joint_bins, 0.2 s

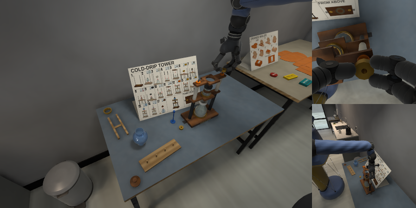R joints 132 47 -143 90 -72 26 -149, 794 -534 345, -1 -3 -100, 4 -100 3, 18, tips 0 -23 159, 15 17 160, -15 18 160. Torso joints 674. Base. Head -10 43. Camera 138 -22 774, 72 -13 -69, -18 -98 0

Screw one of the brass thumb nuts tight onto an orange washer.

127 128 128 129 129 127 129 5 128 128 128 128 128 128 128 128 128 128 128 128 128 128 128
